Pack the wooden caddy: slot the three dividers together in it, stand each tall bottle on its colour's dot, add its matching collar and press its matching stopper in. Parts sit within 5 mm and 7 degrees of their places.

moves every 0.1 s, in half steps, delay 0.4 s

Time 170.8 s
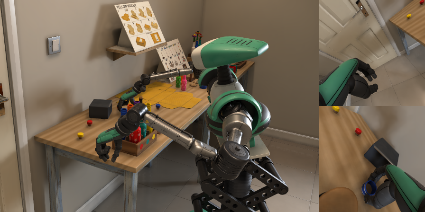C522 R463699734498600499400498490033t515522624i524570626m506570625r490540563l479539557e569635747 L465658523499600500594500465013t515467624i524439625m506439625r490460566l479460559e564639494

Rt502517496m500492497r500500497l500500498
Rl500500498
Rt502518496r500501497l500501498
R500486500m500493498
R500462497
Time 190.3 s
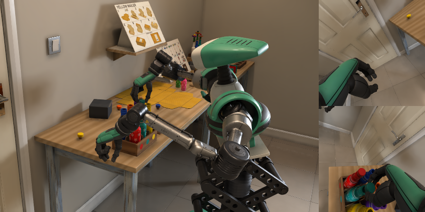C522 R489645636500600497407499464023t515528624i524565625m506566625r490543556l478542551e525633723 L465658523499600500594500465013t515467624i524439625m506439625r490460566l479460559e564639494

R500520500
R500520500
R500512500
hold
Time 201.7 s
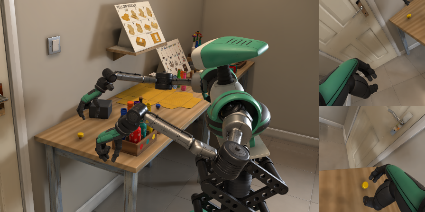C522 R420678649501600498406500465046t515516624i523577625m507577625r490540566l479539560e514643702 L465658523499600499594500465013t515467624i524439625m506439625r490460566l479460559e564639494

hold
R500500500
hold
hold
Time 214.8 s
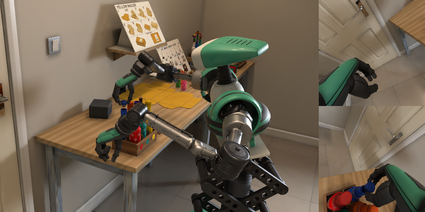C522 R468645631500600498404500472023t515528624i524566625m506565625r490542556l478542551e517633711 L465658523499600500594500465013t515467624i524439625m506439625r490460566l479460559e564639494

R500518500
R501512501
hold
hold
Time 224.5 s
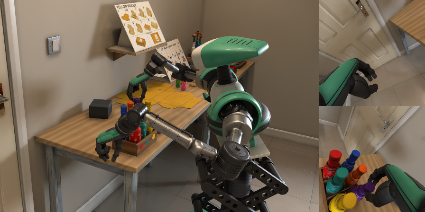C522 R482652658500600497402499480022t516528624i524566625m506564625r490543556l478541551e539637735 L465658523499600500594500465013t515467624i524439625m506439625r490460566l479460559e564639494

R500498500t500499500i500501500m500501500
Rt500499500i500502500m500502500
Rt500498500i499502500m500503500
R500498500t500498500i500503500m500503500
R501486501500494500500t500493500i500508500m500509500r500498504l500499502
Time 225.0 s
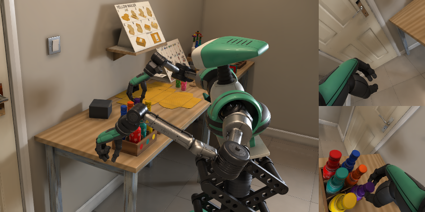C522 R481652658500600497402499480024t516526624i524567625m506564625r490543556l478541551e539637735 L465658523499600500594500465013t515467624i524439625m506439625r490460566l479460559e564639494

R503472500500486500500i500506500r500499503l500498505
R500470500501474501500r500498507e506488506
R501478499501466501500r500499504
R501488499501470501500r500500504l501500502
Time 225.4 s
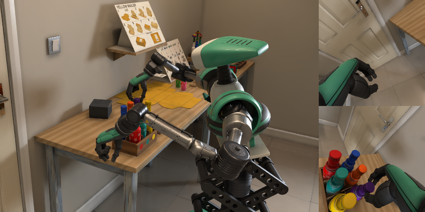C522 R481651658500600497402499480029t515524624i524570625m506567625r490543556l478541551e539637735 L465658523499600500594500465013t515467624i524439625m506439625r490460566l479460559e564639494

R501492499500478500500r500500502
R501496499500488500500r500500502l500500502
R501498499r500500502l500500502
Rr500500502
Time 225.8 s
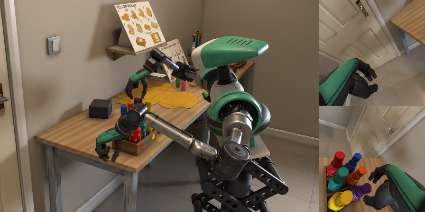C522 R482646658499600498407499462041t515518624i524575625m506575625r490541562l478539556e540636736 L465658523499600500594500465013t515467624i524439625m506439625r490460566l479460559e564639494

Rr500499501
Rr500499501
Rt500505500i500495500m501495500
R501502501
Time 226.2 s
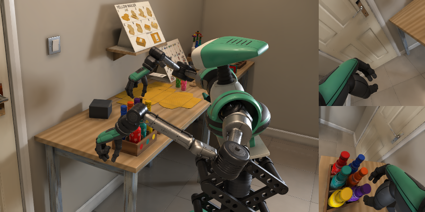C522 R482646657499600498410499456042t515518624i524575625m506575625r490541566l478539559e540636736 L465658523499600500594500465013t515467624i524439625m506439625r490460566l479460559e564639494

Rt500505500i500495500
Rt499504500i500495500m500495500
Rt499504500i500495500m500495500
Rt500504500i500495500
Rt500505500i500495500m500495500
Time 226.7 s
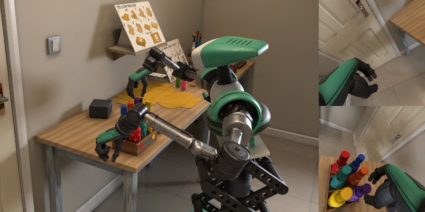C522 R482646658499600498410499456032t516523624i524570625m507570625r490540566l478539559e541636736 L465658523499600500594500465013t515467624i524439625m506439625r490460566l479460559e564639494

Rt500505500i500495500m500495500
Rt500505500i500495500m500495500
Rt500505500i500494500m500495500
Rt500505500i500494500m500495500
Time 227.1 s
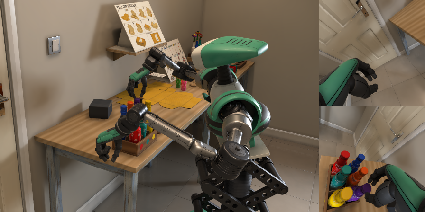C522 R482646658499600498410499456022t515527625i524564626m507565625r490540566l478539559e541636736 L465658523499600500594500465013t515467624i524439625m506439625r490460566l479460559e564639494

Rt500505500i500494500m500495500
Rt500505500i500494500m500495500
Rt500505500i500495500m500495500
Rt500505500m500495500
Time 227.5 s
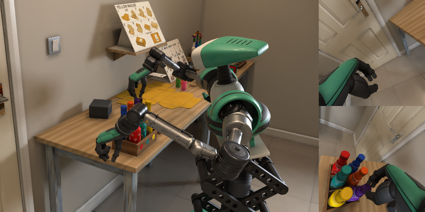C522 R482646658499600498410499456009t515533625i524557626m507558625r490540566l478539559e541636736 L465658523499600500594500465013t515467624i524439625m506439625r490460566l479460559e564639494

Rt500505500
Rt500503499i500497499m499498499
Rt500508497i499495498m499496498r500500498l501500499
R500504500t501513495i498493497m499494497r500500497l501500497
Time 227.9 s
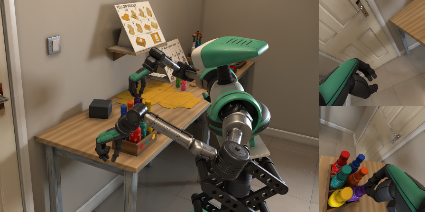C522 R482646658499600498410499456000t515539625i524551626m507552625r490540566l478539559e541636736 L465658523499600500594500465013t515467624i524439625m506439625r490460566l479460559e564639494

R501514499t501507498i499497499m500497499
R501524499t501503499i499499499m500499499r500500497
R501528501r500500497l500500498
R500536500t501509497i499496498m500496498l500501498
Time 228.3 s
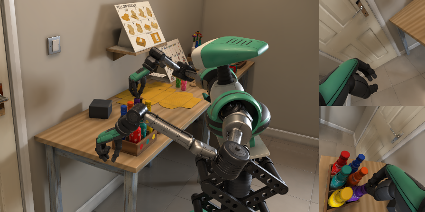C522 R482646658499600498410498456000t515542624i524549625m506550625r490540564l479539558e541636736 L465658523499600500594500465013t515467624i524439625m506439625r490460566l479460559e564639494

R499538501t502515494i498493497m499493497r500501498
R497532503t502516494i498492497r500501498l500501498
R497522503r500501497l500501498
R497510500
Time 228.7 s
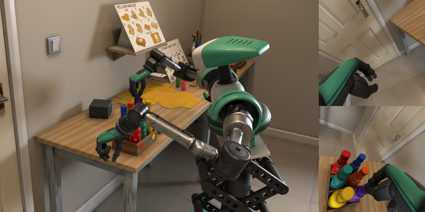C522 R482648657498600497410497456000t515543624i524550625m506550624r490540561l479540555e542637737 L466658523499600500594501465013t515467624i524439625m506439625r490460566l479460559e564639494

R499494501r500501498l500501498
R496486493501496499500
R489482480500488500500r499501498
R482486462500478500500l500500499
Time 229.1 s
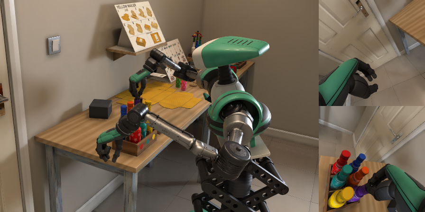C522 R482647657499600497410498456000t515544623i524549625m505549624r490541558l478541553e541637736 L466658523499600500594500465013t515467624i524439625m506439625r490460566l479460559e564639494

R472492449500472500500r499501499
R471500447500470500500
R477506456500474500500
R486508472500484500500
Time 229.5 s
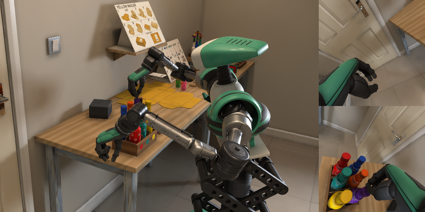C522 R480645654500600498414499449000t515544623i524550625m505549624r490542556l478542551e537637733 L465658523499600499594500465013t515467624i524439625m506439625r490460566l479460559e564639494

R493504487t502511496i498494498m501495498r500501499l500501499
R499500499499498501500t501502499i499498499m501499499r500501498
Rt500501500i500499500m501500500r500500501l501500501
Rt500501499m499500500r500499503l501498503
